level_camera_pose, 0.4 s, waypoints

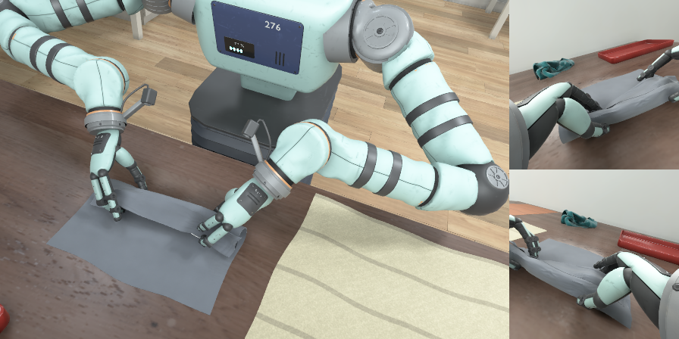R -159 499 427, 51 82 -27, -37 -7 -93, 51, tips 13 12 105, 17 87 105, 3 64 106. L -29 498 376, -56 82 15, 37 8 93, 24, tips 13 -16 105, 18 -46 106, 4 -58 106. Base. Camera 519, 7 70 71, 100 -9 0
R460625357551582473463493407051t500500500i500500500m500500500 L493624344444582515537508593024t500500500i500500500m500500500 B500500500

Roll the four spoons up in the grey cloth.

R460625357551582473463493407041t500508499i500494502m500497499 L493625344444582515537507593007t500497500i500506499m500501500
